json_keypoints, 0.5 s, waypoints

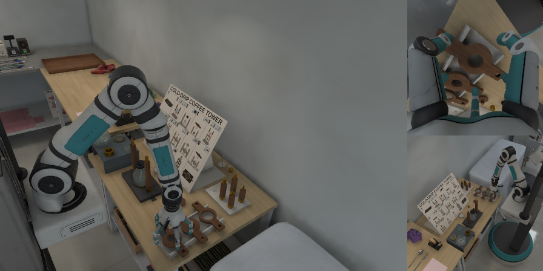R 394 -127 70, 0 1 -100, 22 98 1, 126, tips 0 -71 147, 68 -22 147, 41 57 147, -42 57 147, -67 -22 147. Base. Camera 35 -762 1012, 51 67 -54, 82 -57 6
{"arm": {"points": [394.0, -127.2, 190.5, 378.2, -197.8, 70.0, 409.7, -55.2, 70.9], "thumb": [0.0, -71.4, 147.2], "index": [67.8, -21.6, 147.0], "middle": [41.4, 57.4, 147.0], "ring": [-41.5, 57.4, 146.6], "little": [-67.4, -22.1, 146.9]}, "base": [0.0, 0.0, 0.000]}

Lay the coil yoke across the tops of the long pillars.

{"arm": {"points": [393.9, -127.5, 182.8, 377.3, -198.3, 62.4, 410.6, -55.6, 63.1], "thumb": [0.0, -71.5, 147.1], "index": [68.2, -21.6, 147.0], "middle": [41.6, 57.8, 147.0], "ring": [-41.7, 57.8, 146.6], "little": [-67.5, -22.5, 146.8]}, "base": [-0.3, -0.2, 0.000]}
